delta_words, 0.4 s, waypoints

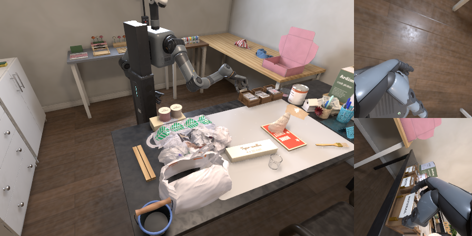R 514 743 1380, 30 83 -48, 94 -20 26, 43, tips 17 6 124, 27 86 125, 6 44 70, -13 41 63. L -178 1068 1825, 90 41 -14, 36 -89 -28, 96, tips 17 13 122, 29 -106 123, 6 -107 125, -18 -107 121. Base. Camera 1570, -1 59 81, 100 1 0

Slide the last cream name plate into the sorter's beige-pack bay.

R down 4 near 1 tipaway 0 close 15t500503499i500497500m500500501r500500500 L right 0m500500500 B500500500
